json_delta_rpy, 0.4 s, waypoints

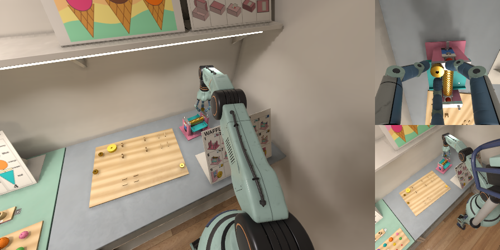R 669 -212 145, 0 0 -100, -89 46 0, 33, tips 0 -25 146, 21 12 146, -21 12 146. Base. Camera 41 178 754, 63 -28 -72, -40 -91 0

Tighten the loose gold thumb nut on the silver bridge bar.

{"arm": {"position": {"x": -0.2, "y": -0.1, "z": 0.4}, "rotation": {"roll": 0.0, "pitch": 0.0, "yaw": -0.1}, "grip": 0.06, "thumb": {"thumb_x": 0.0, "thumb_y": 7.5, "thumb_z": -1.0}, "index": {"index_x": -7.7, "index_y": -4.4, "index_z": -1.4}, "middle": {"middle_x": 7.1, "middle_y": -4.3, "middle_z": -1.5}}, "base": {"forward": 0.0, "left": -0.2, "turn_left": 0.0}}
